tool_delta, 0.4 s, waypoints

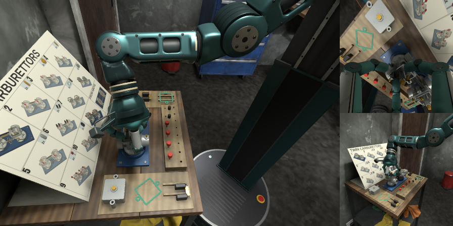R -74 428 305, 0 100 0, -42 0 91, 37, tips 0 -27 137, 23 14 136, -23 13 136. Base. Camera 520, 5 72 69, 100 -8 0

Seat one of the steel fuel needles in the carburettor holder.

R497502491500500500501t500501500i500500500m499501501 B500500500
